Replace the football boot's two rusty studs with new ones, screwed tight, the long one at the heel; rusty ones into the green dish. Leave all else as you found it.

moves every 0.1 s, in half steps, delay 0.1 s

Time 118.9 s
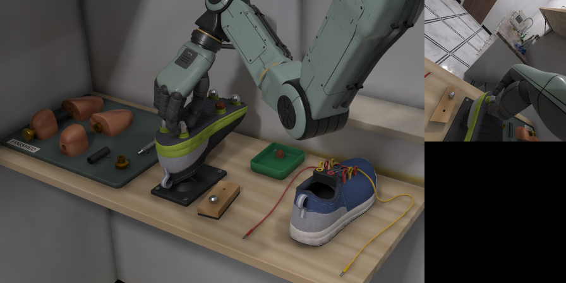C528 R481663573487599512430500429012t519534649i520579650m508552590r487548579e539627515

Rt500505500i500495500
R500500498500502500500t500505500i501495500
R500500498500506500500t500502500i501495500
R500500500500522500500t501503499i501497499
R500500500500540500500t501510497i501490497m500500497r500500498
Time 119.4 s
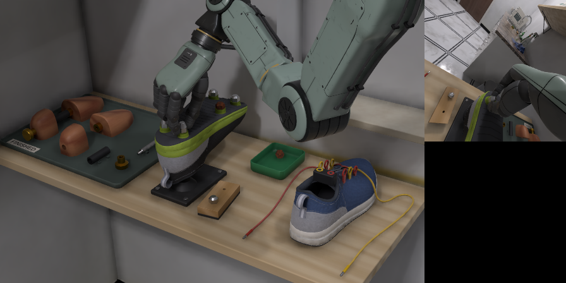C528 R481663573488598512427500432005t519539649i521573651m507552590r487548579e539627515

R499500498498564500500t502517494i502484494m501500496r500500496
R499500498499582498500t503519493i503481493
R498500500496584499500t502519493m500500496r500500496
R498498500494582501500t503519494m500500496r500500497
R498498500494578501500m500500496r500500497
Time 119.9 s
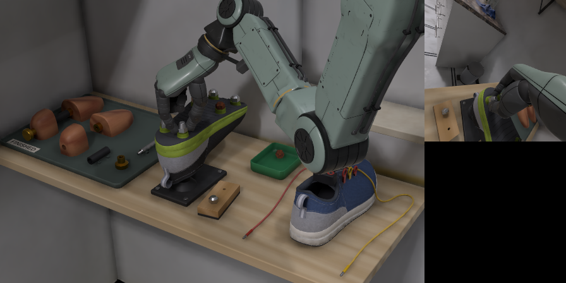C528 R481663573499599513400500492003t519540648i522572650m508552585r487548574e545634501

R498498501494574501500m500500496r500501497
R500498502491572502500
R500498502491572504500m500500496r500501497
R500498500492570506500
R500498500492570506500t504519494m500501497r500501497
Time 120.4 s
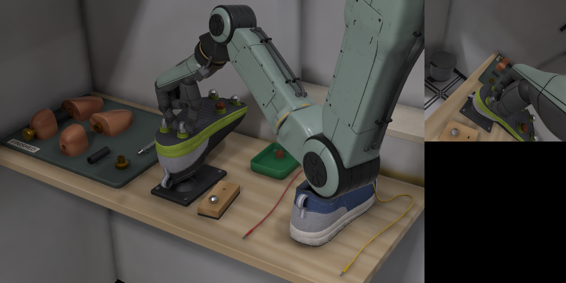C528 R481663573503600503419500558003t518540648i522572650m508553579r487550570e547638490

R500498500492570508500
R500498500494570509500
R500498500496570509500t505519494m500501499r500502499
R500498500498570510500
R500498498500568510500
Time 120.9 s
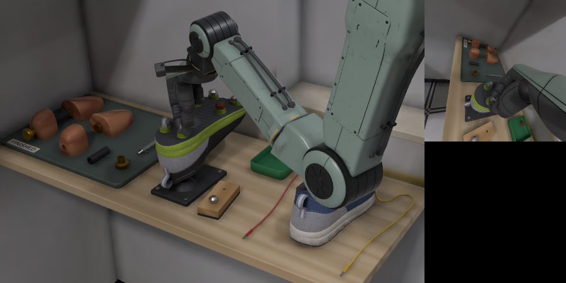C528 R481663573494600498472501596004t519540648i522572650m508554576r487551567e547639484

R499498498500568510500
R499498498500570508500
R499498498501572506500
R497498497503574505500
R496498499503576503500
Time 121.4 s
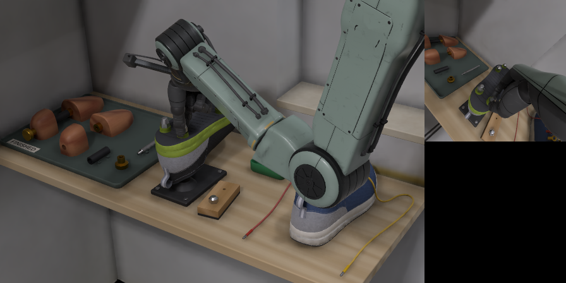C528 R481663572486599505538501593004t519540648i522572650m508554576r487552567e542638484

R496498499501572502500
R496498499500560500500
R496496501500540500500
R496496501500520500500
hold
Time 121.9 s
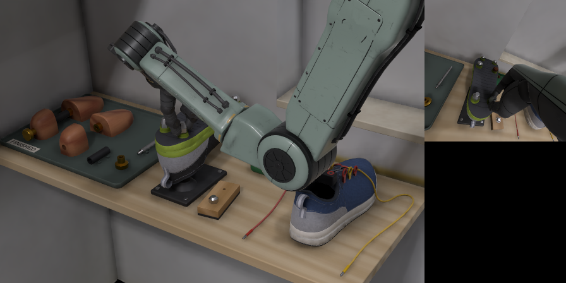C528 R481663572489598514579500561004t518540648i522572650m508554576r487552567e530634491

Rt507519494
hold
Rt503511497i501490497
R497498503500498500500t499501500i500499500
R497498503498488500500t499500500i500501500
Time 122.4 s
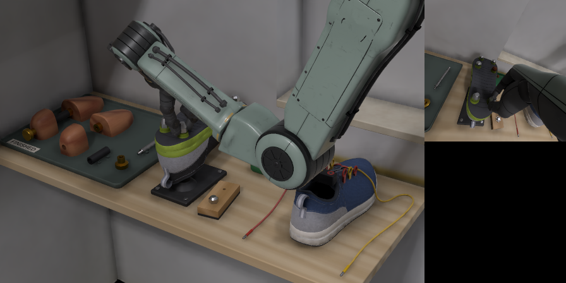C528 R481663572489598514580500560004t519540648i521572650m508554576r487552567e529634491

R500498502498472500500t500499500
R501498502498454500500i500500499
R501498502499436498500t501499500i500501500
R501496502499424496500t501496500i500504500
R501498502499424496500t501495500i499505500m500498504r500498505
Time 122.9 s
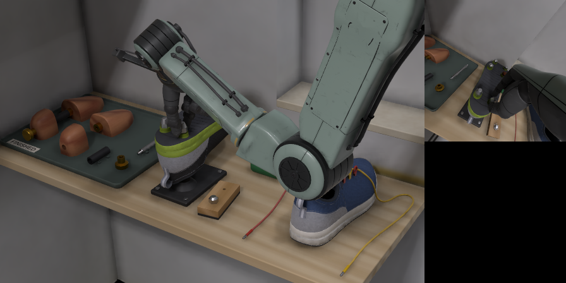C528 R481662573487599507549500587008t518537649i521575650m508554576r487552567e536636487

R500500502499426494500t501495500m500499504r500496508
R498500501500428492500t500498500m500500507r500497509
R498500501500430492500m500500504r500499507
R498500501500432492500t500501500i500499500m500497506r500500505
R498500500502432490500i500499500m500498505
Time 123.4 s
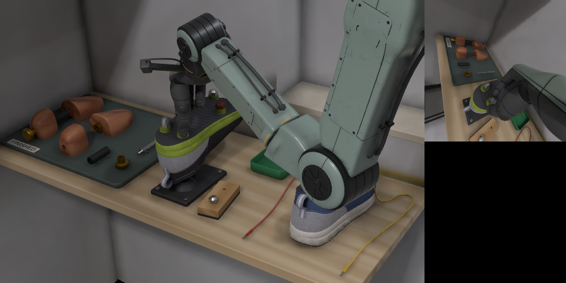C528 R481662573493600499483500598015t519533649i520580650m508553583r487549578e545639484

R498500500504430491500
R498500500506430491500m500501502
R498500500506430491500m500501502
R499500498508430492500
R500500498510430494500m499501502
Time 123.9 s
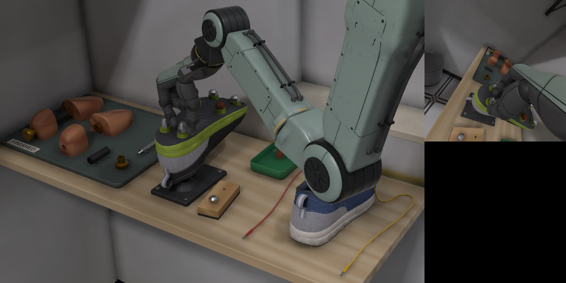C528 R480662573502600502425500567013t519533649i520579650m508552588r487549579e547638487

R500502498509428496500
R500500498509428496500
R500500498509426498500
R502502499506424499500
R502502499506422499500
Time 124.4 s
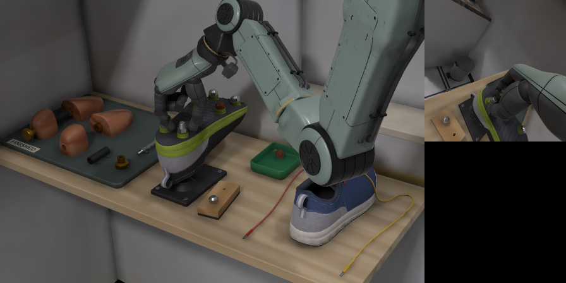C528 R480662573500599514400499503013t519533649i521579650m508552589r487549579e546636495

R504502501504418501500
R504502501502416500500
R503502503500426500500
R502502500500442500500
R500500500500466500500
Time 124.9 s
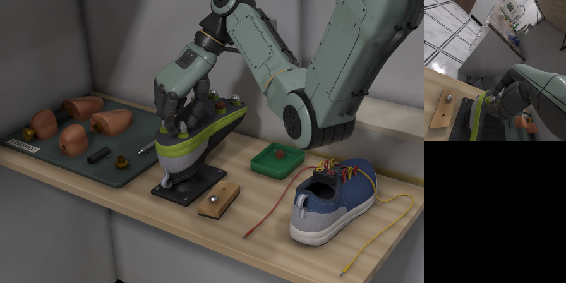C528 R481663573488598513423499436013t519533649i521579650m508552589r487549579e541629511

R499498498499488498500
R500500498499498498500
hold
Rt501501500
Rt500505500i500496500
R500500500500502500500t500505500i500495500
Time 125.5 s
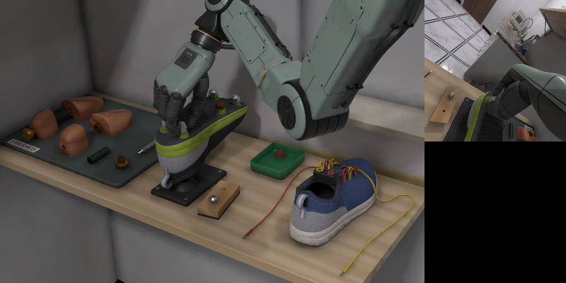C528 R481663573487599512430499428013t519534649i521579650m508552589r487549579e539627515

Rt500505500i500495500
R500500500500502500500t500505500i501495500
Rt500502500i501495500
R500500500500502500500t500502499i500498499
R500500498500516500500t501509497i501491497m500500498r500500498
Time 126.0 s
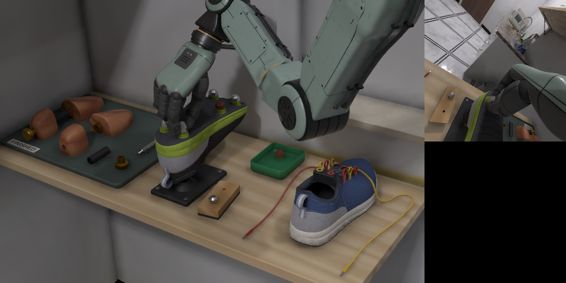C528 R481663573487599512429499429005t519539649i521573651m507552589r487549579e539627515

R499500498500534500500t501516495i502485495m501500496r500500496
R499500498500558500500t502519494i503482494
R498498500499578498500m500500496r500500496
R498498500496584499500t503519494i503482494m500500496r500500497
R498498500496582499500m500500496r500500497
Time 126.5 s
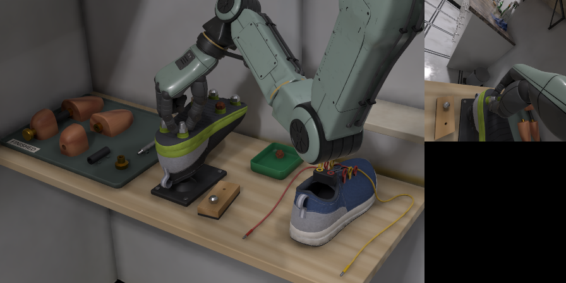C528 R481663573496599515404500472003t519540648i521572650m508553585r487549574e543632505

R498498501494578501500m500500496r500501497
R498498501491576502500
R500498502491574502500i503483494m500500496r500501497
R500498502491572502500
R500498502493570504500m500500497r500501497
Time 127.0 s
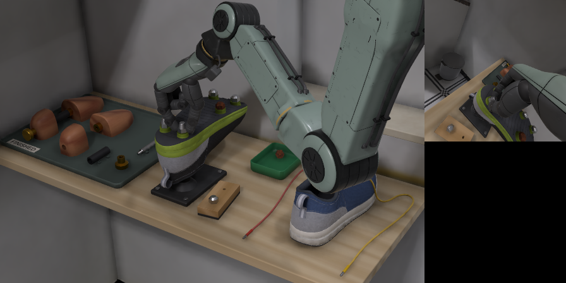C528 R481663573503600506410500543003t519540649i522571650m508553579r487550570e547637492

R500498502492570506500m500501498
R502498500492570508500
R502498500494570509500t504520494m500501499r500501499
R502498500496568509500
R500498500498568510500
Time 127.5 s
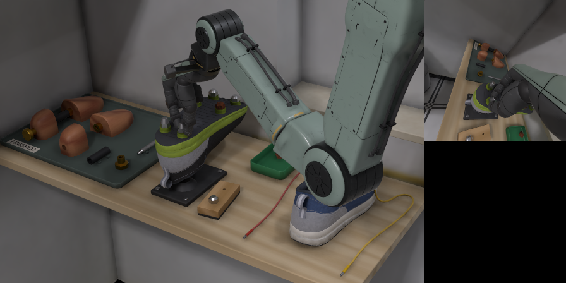C528 R481663573497600498456500590004t518540649i522571650m508554576r487551567e547639485

R500498500498570510500
R500498498498570510500
R500498498500568508500t506520494
R498498500502570507500
R498498500503574505500
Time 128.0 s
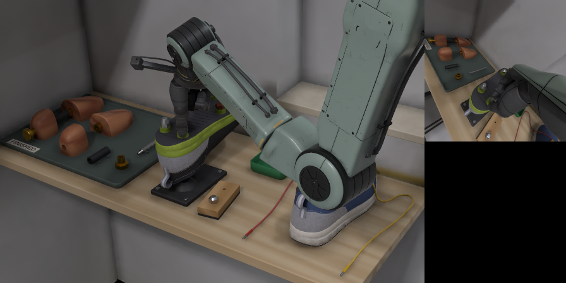C528 R481663573487599502520500598004t518540649i522571650m508554576r487551567e544639483

R498498500501576504500
R496498499501576502500
R496498499500564500500
R496498501500546500500
R498498501500524500500
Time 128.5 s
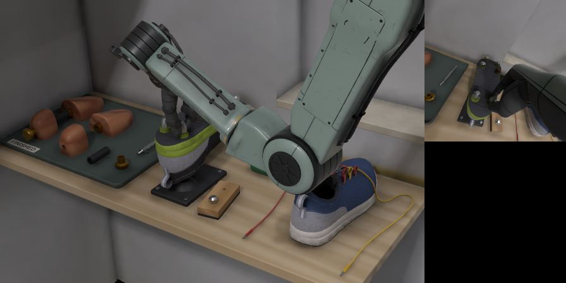C528 R481663572488598513575501566004t518540649i522571650m508554576r487551567e532635489

hold
hold
Rt505514496i502488496
R499498504498496500500t501504499i500496499
R499498504498480500500t500499500i500501500
R499498504500462498500
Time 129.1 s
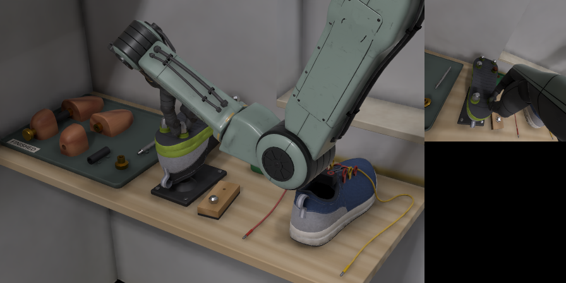C528 R481663572489598513579501561004t518540649i522572650m508554576r487551567e530634491

R501498502499442498500i500501500
R501498502497426497500t501500500
R501498502497424495500t500497500i499503500
R501498502499426494500t500494499i499506499m500500502r500498504
R500500502499428494500t500495499m500498508r500497507
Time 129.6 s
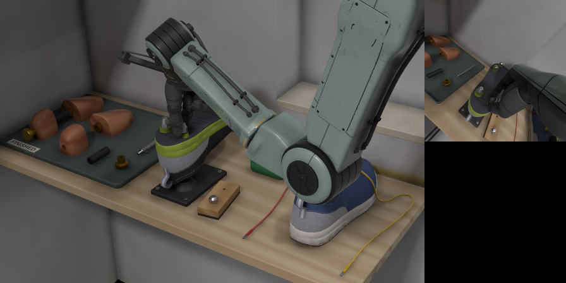C528 R481662573487599504535501594009t519536649i521575651m508554576r487551567e540638485

R500500502500430492500t501497500i500503500m500499505r500498509
R498500501500430490500t501500500m500499508r500499507
R498500501502430490500i500499500m500500506r500500505
R498502500504430491500t500502500m500500506r500500503
R499502498504430491500t500501500
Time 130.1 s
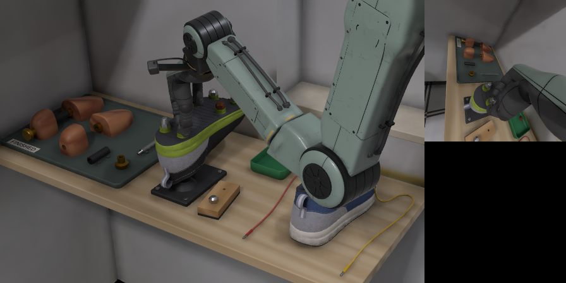C528 R481662573495600498469500595015t519532649i521580650m508552586r487548578e546639485

R498500500506430491500m499500502r500500501
R498500500508430492500
R499500498508430494500
R501500496508430494500
R500500498509428496500
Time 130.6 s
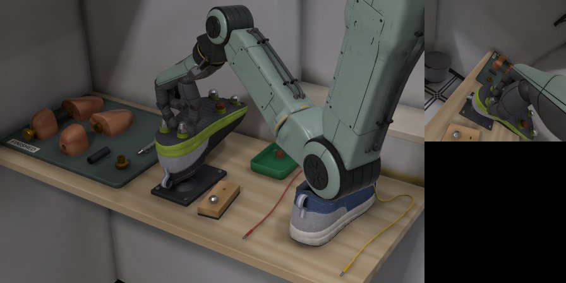C528 R480662573503600505416500555013t519533649i521579650m508552589r487549579e547638489

R500502498509426498500
R502502499508424500500
R502500499506422499500
R504502501506420499500
R504502501504416501500
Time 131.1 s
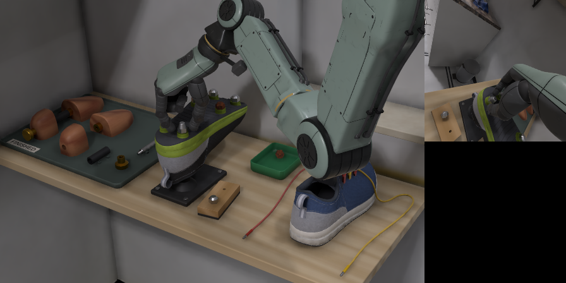C528 R481662573498599515401500487013t519533649i521579650m508552589r487549579e545635500

R504502501500420500500
R502502500498436500500
R500502500498456500500
hold
hold
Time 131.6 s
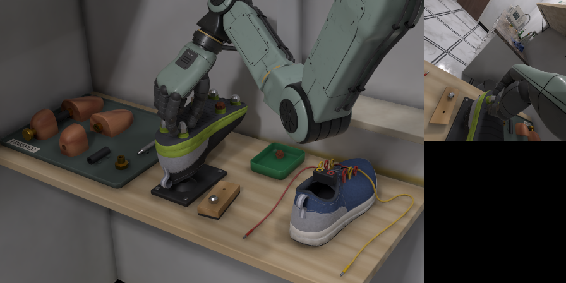C528 R481663573487598512429499430013t519533649i521579650m508552589r487549580e539627515

R500498500500500500500
hold
R500500500
Rt500502500i500498500
Rt500505500i500496500
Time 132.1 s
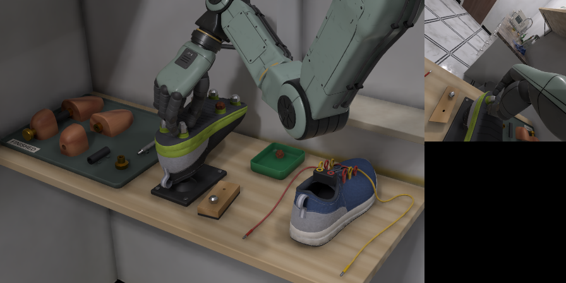C528 R481663573487598512430499428013t519533649i521579650m508552589r487549579e539627515

R500500500500502500500
Rt500504500i500496500
R500500500500502500500t500504500i500496500
Rt500504500i500496500
R500500500500510498500t500501500i500499500
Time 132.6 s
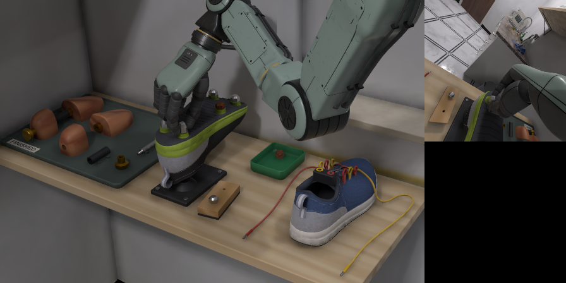C528 R481663573487598512429499429006t520539649i521574650m508552589r487549579e539627515

R500500500500526498500t500508498i501492498m500500498r500500498
R499500498500548500500t501514495i502485495m501500496r500500496
R499500498498570500500t502518493i503482493
R498500500496582499500m500500496r500500496
R498500500496584499500t503519494i503482494m500500496r500500497
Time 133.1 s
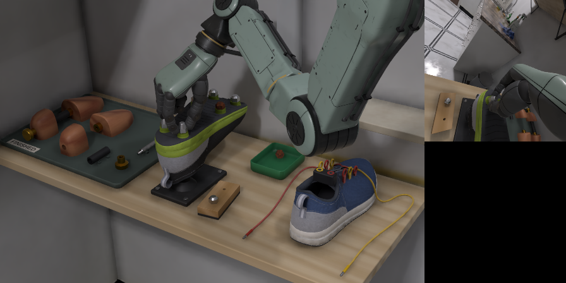C528 R481663573493599514409500458003t519541648i521572650m508552586r487549576e543632507

R498498500496582499500m500500496r500500497
R498498501494576501500m500500496r500501497
R498498501491574502500
R500498502491572504500m500500496r500501497
R500498502493570504500
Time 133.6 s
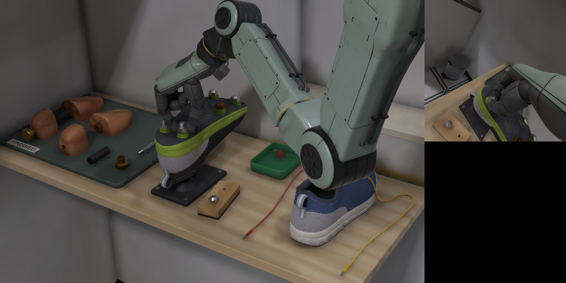C528 R481663573503600508405500532003t519540648i521572650m508553580r487549571e546637493

R500498502492570506500m500501497r500501497
R500498502492570508500
R500498502494570509500
R500498500494570509500t504520494m500501499r500501499
R500498500496570509500
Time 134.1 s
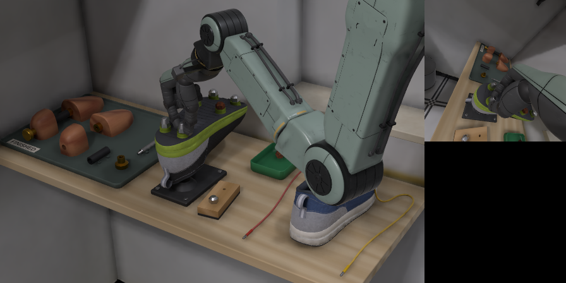C528 R481663573498600499446500584004t518540648i521571650m508554576r487551568e547639485

R500500500498570510500
R500498500500568510500
R500498498500568508500
R498500500500570508500
R498500500501572506500
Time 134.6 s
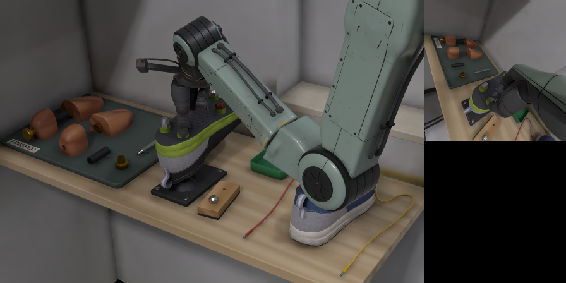C528 R481663573488599501508500600004t518540649i521572650m508555576r487551567e544639483

R499498498501576504500
R496498499501578502500
R496498499502568500500
R496498499500554500500t507520493
R498498501500534500500
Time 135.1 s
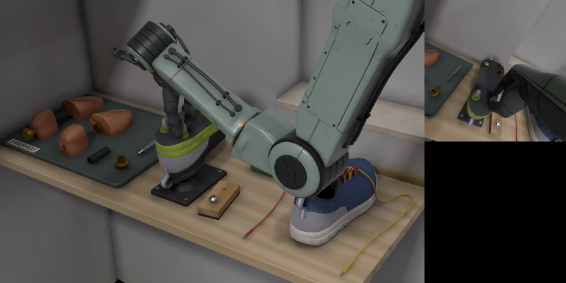C528 R481663572487598512570500572004t517540649i521572650m508555576r487551567e533635489

hold
hold
Rt506518495i503484495
R499498504498496500500t502508498i501493498
R499498504498480500500t499500500i499500500
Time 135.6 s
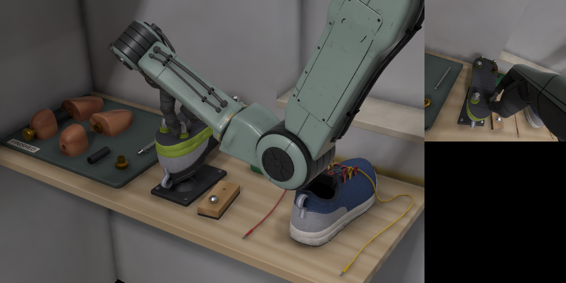C528 R481663572489598514580500561004t518540648i521572650m508555576r487551567e529634491

R499498504500460500500t500499500i500501500
R501498504499440498500
R501498502497428497500t501500500i500501500
R501498502497424495500t500499499i499502499
R501498502499424494500t500495499i499505499m500499502r500499502
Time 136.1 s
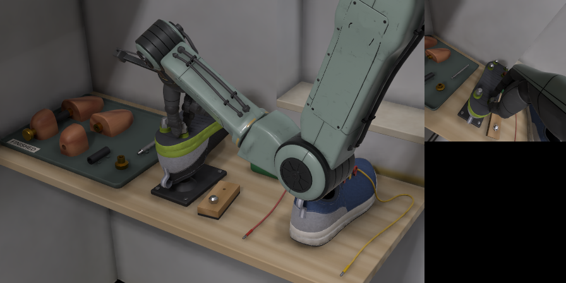C528 R481663573486599507548501588008t519537649i521574650m508555576r487551567e538637486

R500500502499428494500i499505499m500501504r500498506
R500500502500430492500m500500506r500497508
R498502501500430490500t501499500i500501500m500498509r500498508
R498502501502430490500i500499501m500498508r500499506
R498500500504430491500t501501501m499501504r500500504
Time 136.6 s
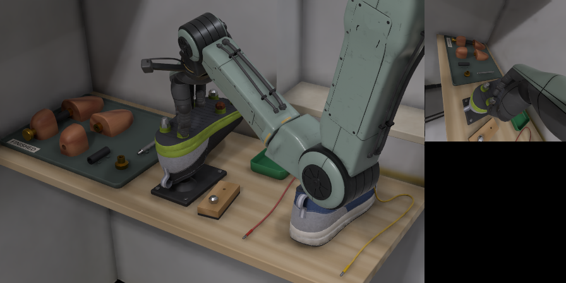C528 R481662573493600498481500598015t519533648i520580649m508554582r487548575e545639484

R499500498504430491500m499500503
R498500500506430491500
R498500500508430492500m500500502
R499500498510430494500m500500502
R501502496510430494500
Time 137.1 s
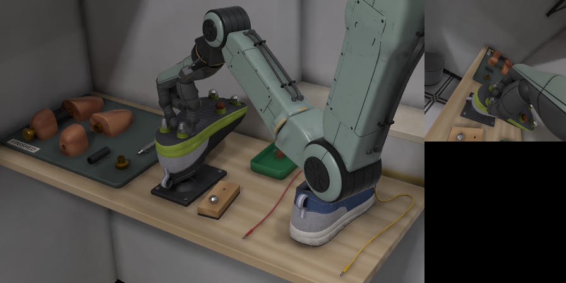C528 R481662573502600503424500565013t519534649i520579650m508552588r487548579e547638488

R500502498509430496500
R500500498509428498500
R502500499507424498500
R502502499506422499500
R502502500506420501500
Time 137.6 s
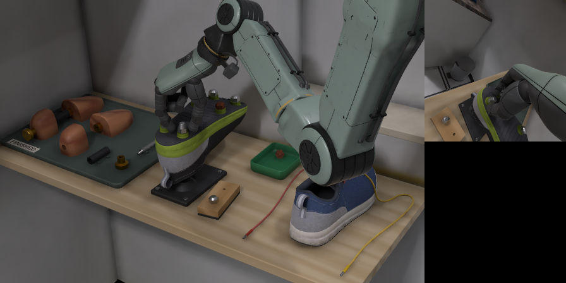C528 R481662573500599514400500502013t519534649i520579650m508552590r487548579e546636497

R504502501504416501500
R504502501500420500500
R502502500498436500500
R500502500498456500500
R500500500500478500500
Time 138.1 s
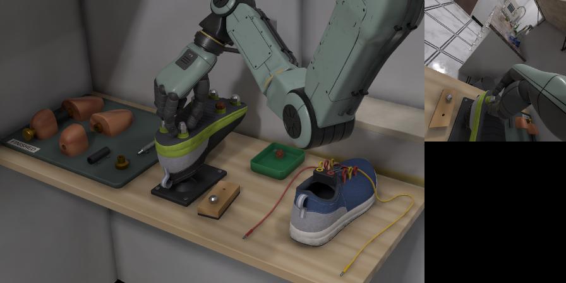C528 R481663573488598513424499435013t519534649i520579650m508552590r487548579e540628513

hold
hold
hold
R500500500500502498500t500504500i500496500
Rt500506500i501494500
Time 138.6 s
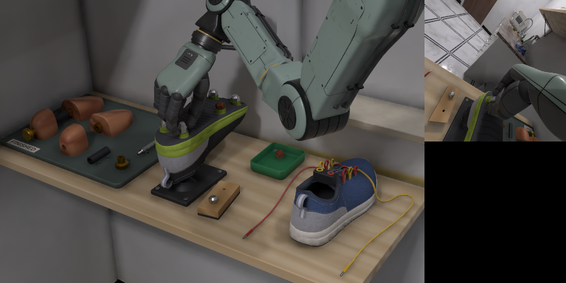C528 R481663573487598512430499428013t519534649i520579650m508552590r487548579e539627515

R500500500500502500500t500506500i501494500
Rt500506500i501494500
R500500500500502500500t500501499i500498499
R500500500500506500500t501507497i501491497m500500498r500500499
R500500500498522500500t501514495i502485495m500499496r500500497
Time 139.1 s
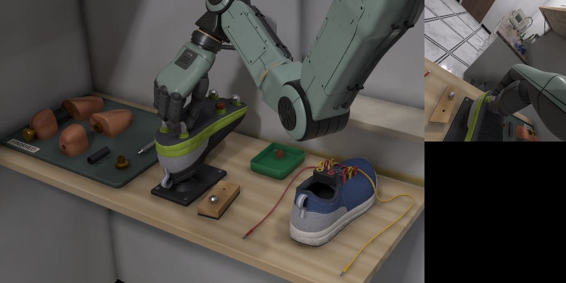C528 R481663573487598512429500429005t520539649i521574651m508553590r487548579e539627515

R500500498498542500500t502520494i503480493r500500496
R499500498500564498500m500500496
R499500498499580498500m500500496r500500497
R498498500496584499500m500500496r500500497
R498498501494582501500m500500496r500500497
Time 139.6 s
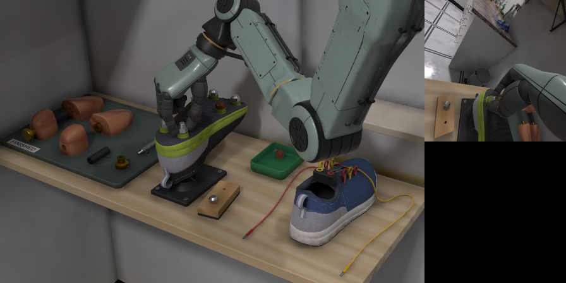C528 R481663573495599515405500469003t519541648i521572650m508552584r487548575e544633504

R498500501494578501500m500500496r500501497
R498498501493574502500m500500496r500501497
R500498502491572502500
R500500502491572504500m500501497r500501497
R500500502492572506500
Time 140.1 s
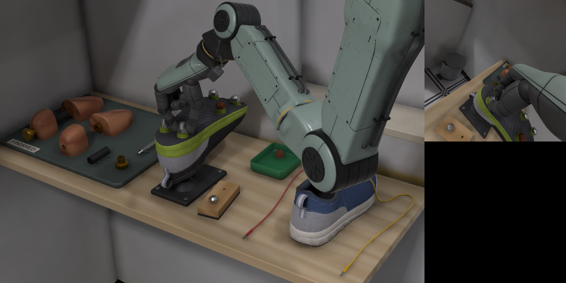C528 R481663573503600507409500541003t519540649i521572650m508552578r487549570e547638491

R500498502492572508500
R500498500492570508500t504519494i503482494m500501499r500502499
R502498500494568509500
R502498500496568509500
R500500500498570510500
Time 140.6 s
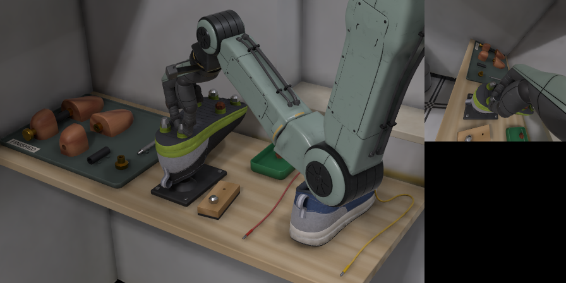C528 R481663573497600498454500589004t518540649i521571650m508554576r487552567e547639485

R500500498498570510500
R500498498500568508500
R498500500500568508500
R498498500501558506500
R498498500501544502500
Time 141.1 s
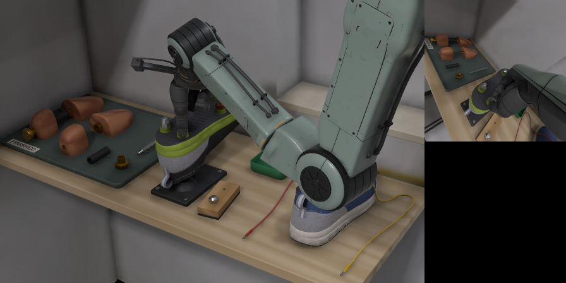C528 R481663573487599502518500598004t518540649i521571650m508554576r487552567e544639483

R498498500500526500500
R498498501500510500500
hold
hold
Rt503511497i501490497
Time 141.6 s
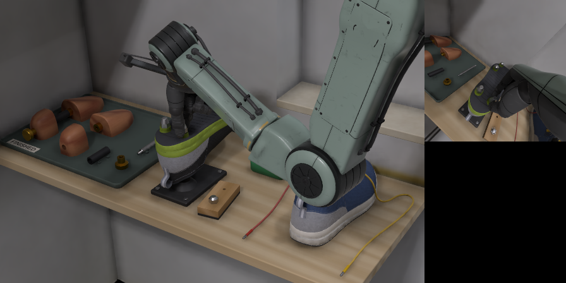C528 R481663573486599506539500592004t518540649i521571650m508554576r487552567e540638485

R498498501498494500500t500501500i500499500
R500498502498482500500t500499500i500501500
R500498502499466498500
R498498501499448494500t500500499i500501500
R500498502500436492500t501500500
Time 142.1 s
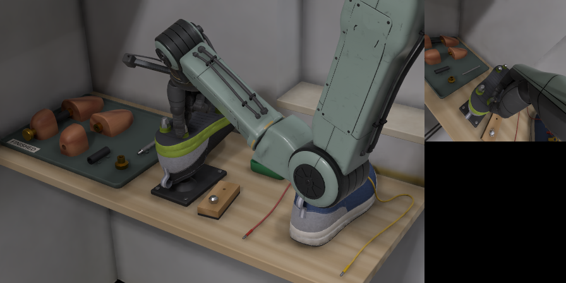C528 R481663573486599503526500596007t517538649i521573651m508554576r487552567e542638484

R500498502500432492500t500496500i499504500
R498500501500432490500t501494500i499506499m500498504r500498505
R498500500502430490500m500499504r500496508
R498500500504430491500t502498500i500502500m500499509r500497508
R498500500506430491500t501501500m500500505r500499507
